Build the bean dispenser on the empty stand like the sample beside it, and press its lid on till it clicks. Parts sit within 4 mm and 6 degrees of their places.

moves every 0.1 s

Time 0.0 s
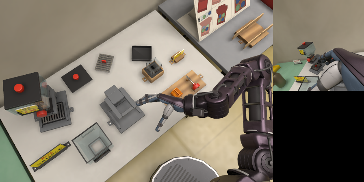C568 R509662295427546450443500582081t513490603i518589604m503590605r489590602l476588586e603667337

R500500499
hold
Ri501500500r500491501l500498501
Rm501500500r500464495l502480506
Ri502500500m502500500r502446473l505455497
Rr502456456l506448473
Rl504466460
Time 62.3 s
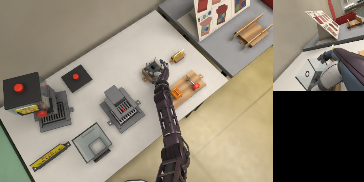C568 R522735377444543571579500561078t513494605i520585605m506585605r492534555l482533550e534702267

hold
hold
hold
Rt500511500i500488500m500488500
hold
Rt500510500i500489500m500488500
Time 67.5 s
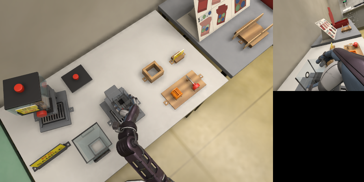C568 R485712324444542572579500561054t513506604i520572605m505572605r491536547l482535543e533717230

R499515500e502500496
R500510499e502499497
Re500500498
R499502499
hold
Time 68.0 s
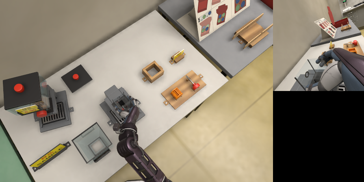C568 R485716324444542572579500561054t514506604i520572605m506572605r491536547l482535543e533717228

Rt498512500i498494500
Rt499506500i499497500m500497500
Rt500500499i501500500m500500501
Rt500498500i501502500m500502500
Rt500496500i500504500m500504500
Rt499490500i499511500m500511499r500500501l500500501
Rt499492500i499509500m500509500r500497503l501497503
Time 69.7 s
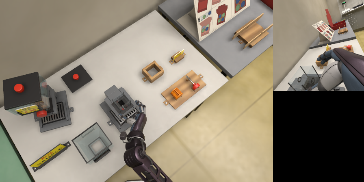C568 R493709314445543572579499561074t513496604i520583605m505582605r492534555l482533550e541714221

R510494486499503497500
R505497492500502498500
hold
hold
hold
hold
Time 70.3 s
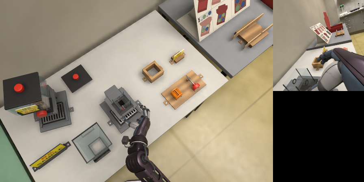C568 R496708310448545573581497559074t513496604i520583605m505582605r492534556l482533550e542714218

R504507504498501496500t500507500i500493500m500494500
R511513510495502491500t500513500i500487500m500488500
R521517516493503487500t500512500i500488500m500488500
R528517520491503485500t500512500i500488500m500488500e508497515
R534517522489502485500t500512500i500488500m500488500e513494518
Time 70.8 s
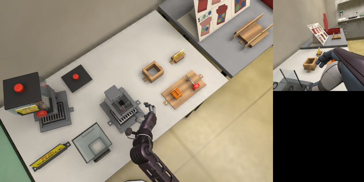C568 R506715317460560569581489557044t513511605i520567605m505568605r492534556l482533550e545713222

R537516523487501486500t500512500i500488500m500488500e519489524
R540514525485499487500t500510500i500488500m500488500e527483528
R542513526484499488500t500509500i500495500m500495500e529479530
R542512525483498490500t500503500i500496500m500495500e527477530
R542511525482498493500t500504500i500498500e529471532
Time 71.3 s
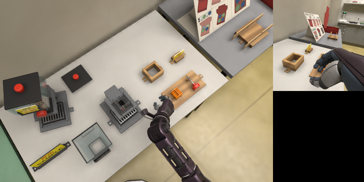C568 R526723328472582550578489562019t513523605i520555605m505555605r492534556l482533550e556705235

R542511525482499495500t501510497i499494498m500494498r500500499e527469532
R542512525483499497500t500502500i500499500m500499500r500501500e521471529
R544515525488500498500r500501500e513479520
R543517524r500500501e507487512
R537518520e503493507
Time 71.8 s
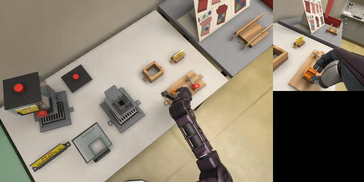C568 R547730340475591532577499564014t513526605i520553605m505553605r492534556l482533550e565693247

R528516516
R516510509
Rr500500499
R500500500
hold
hold
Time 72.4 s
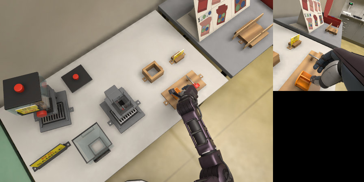C568 R553734343475591532577499564015t513526605i520553605m505553605r492534555l482533550e565692248

R495508503501501499500
R491517506502502497500
R489523508503502497500
R490522508
R493518507
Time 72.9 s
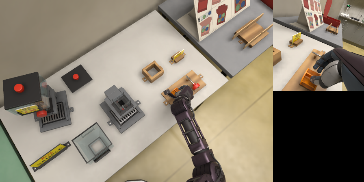C568 R550741346478591535578495562015t513525605i520553605m505553605r492534555l482533550e560697250

R495514505
R497508503
R498503501
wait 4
R500501500
Rt499499500m501501500
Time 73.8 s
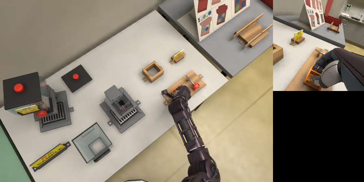C568 R549745348478591535578495562014t513526605i520553605m505553605r492534555l482533550e557698252

hold
hold
Rt499504500i500495500m500496501
hold
Rt500504500i500494500m499495500
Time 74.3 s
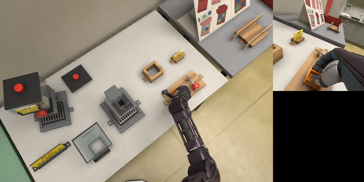C568 R549745348478591535578495562008t512529604i520550606m506550606r492534555l482533550e557698252

Rt500504500i500494500m500494500
Rt500504500i500494500m500494500
Rt500504500i500495500m500495500
Rt500501499i500498499m500499499
Rt501506498i499497499m499497498r500500499l500500499
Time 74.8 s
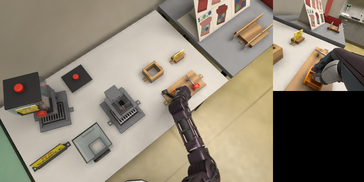C568 R549745348478591535578495562000t512531605i520544606m506544606r492534555l482533550e557698252

Rt501507497i499497498r500500497l501500498
Rt501509497m500496498
Rt501508498l501500498
R499498499r500500498l500500498
R499489499r500500498
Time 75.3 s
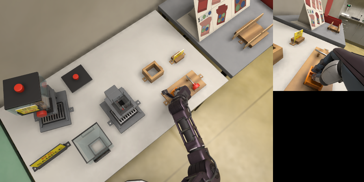C568 R549745348478591535578495562000t512531605i520541605m506544605r492534552l482533547e557698252

R500479499e510491502
R507473500
R516474500r500501499l500501499
R528476500500503499500
R537474499500506499500
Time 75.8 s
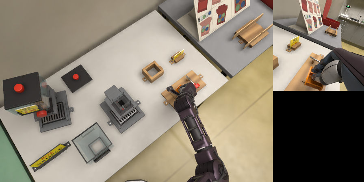C568 R555735348479591536579494561000t512531605i520541605m506544605r492534550l482534545e563693251

R544473498501510499500
R547471497501512499500
R548470496501513499500e513485500
R548469496500514500500e513483501
R547470495500514500500
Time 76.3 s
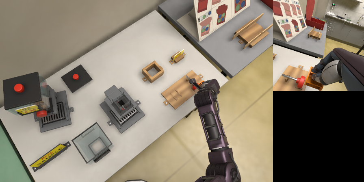C568 R578721347487591540589493545000t512531605i520541605m506544605r492534550l482534545e570686250

R547469495500515500500
R547470494500515500500
R547469495499516500500t502509498i500501500r500501499
R547470495499517501500
R547469495500517501500
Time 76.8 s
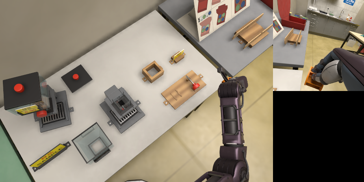C568 R600708344495591541597495524000t512531605i520542605m506544605r492535550l482534545e573679254

R546470494500517501500e504476517
R545470494500518501500e503472520
R540474495500516502500
R531480497500513501500
R517488498499508500500
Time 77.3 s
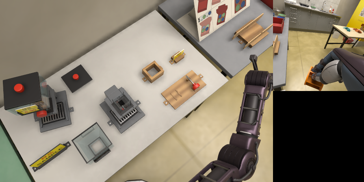C568 R623694342503591541600499495000t512532605i520542606m506544605r492535549l482534545e574668262

R506494499
hold
hold
hold
hold
R498498500
